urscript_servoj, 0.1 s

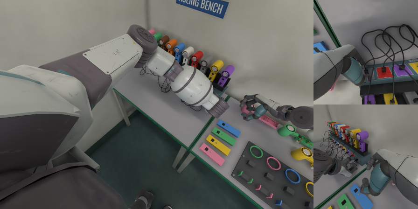R joints 52 50 -58 99 75 -43 24, 665 -129 136, -18 47 -87, 93 36 0, 20, tips 24 30 133, 26 86 135, 9 54 93. L joints 85 20 -118 90 23 -61 -58, 751 30 47, 96 18 -19, 15 20 97, 11, tips 21 -36 153, 23 -81 155, 9 -54 89. Torso joints 554. Base. Camera 108 39 743, 48 31 -82, 54 -84 0
servoj([0.9137, 0.8735, -1.0080, 1.7353, 1.3024, -0.7488, 0.4211]) # right
rq_move(213) # right
set_thumb([0.024, 0.030, 0.133]) # right
set_index([0.026, 0.086, 0.135]) # right
set_middle([0.009, 0.054, 0.093]) # right
servoj([1.4799, 0.3545, -2.0572, 1.5783, 0.3986, -1.0676, -1.0184]) # left
rq_move(231) # left
set_thumb([0.021, -0.036, 0.153]) # left
set_index([0.023, -0.081, 0.155]) # left
set_middle([0.009, -0.054, 0.089]) # left
set_torso([0.554])
set_base([0.000, 0.000, 0.0000])

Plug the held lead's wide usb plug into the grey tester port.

servoj([0.9133, 0.8741, -1.0079, 1.7363, 1.3021, -0.7485, 0.4216]) # right
rq_move(225) # right
set_thumb([0.024, 0.035, 0.133]) # right
set_index([0.026, 0.081, 0.135]) # right
servoj([1.4824, 0.3572, -2.0549, 1.6101, 0.3948, -1.0949, -1.0093]) # left
rq_move(230) # left
set_thumb([0.022, -0.035, 0.153]) # left
set_index([0.023, -0.081, 0.154]) # left
set_middle([0.009, -0.054, 0.092]) # left
set_base([0.000, 0.000, 0.0002])
